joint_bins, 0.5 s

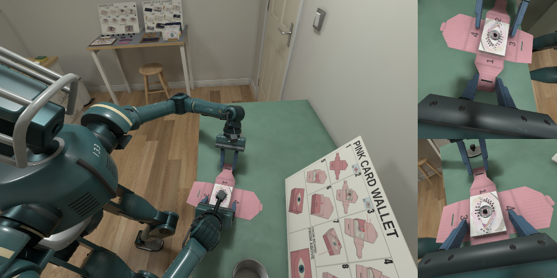R joints 86 23 -98 92 -68 34 -33, 470 96 16, 3 77 -63, 100 -4 0, 90. L joints 63 57 -53 92 -76 89 -62, 476 249 39, -3 -53 -85, -100 6 0, 37. Torso joints 267. Base. Camera 545 -242 680, -19 69 -70, 97 22 -6

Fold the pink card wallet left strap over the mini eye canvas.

128 128 128 128 128 128 128 208 165 100 101 146 76 170 177 79 128 128 128 128
